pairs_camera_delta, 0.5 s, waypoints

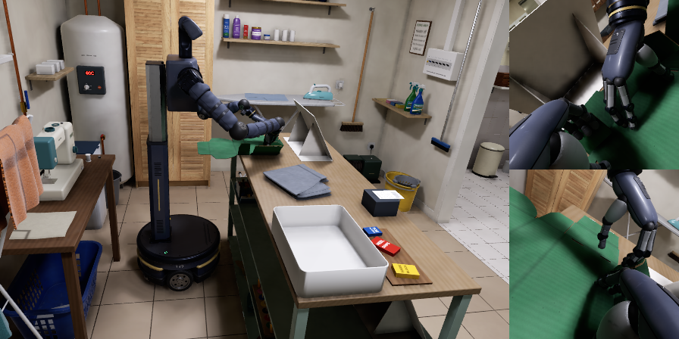R 71 -131 2228, -18 89 42, -10 -44 89, 96, tips 16 -15 122, 21 104 125, 5 110 124, -12 107 121, -28 104 102. L 53 -216 2318, 11 93 36, -97 2 26, 46, tips 15 -17 124, 21 -79 126, 4 -76 126, -12 -77 122, -28 -79 109. Base. Camera 769, 7 -92 -40

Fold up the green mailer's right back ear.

R: position x=-5 y=+24 z=+5 rotation rx=-1.1 ry=-1.6 rz=+0.8 grip=-11 thumb thumb_x=-8 thumb_y=+28 thumb_z=+5 index index_x=+0 index_y=+2 index_z=+0 middle middle_x=+1 middle_y=-26 middle_z=+3 ring ring_x=+0 ring_y=-1 ring_z=+0 little little_x=-1 little_y=+0 little_z=+0 | L: position x=-25 y=-66 z=+1 rotation rx=-2.5 ry=+13.3 rz=+4.7 grip=-1 thumb thumb_x=+0 thumb_y=+0 thumb_z=+0 index index_x=+0 index_y=+2 index_z=+0 middle middle_x=+0 middle_y=+0 middle_z=+0 ring ring_x=+0 ring_y=+0 ring_z=+0 little little_x=+0 little_y=+0 little_z=+0 | base forward=+0 left=+0 turn_left=+0.0
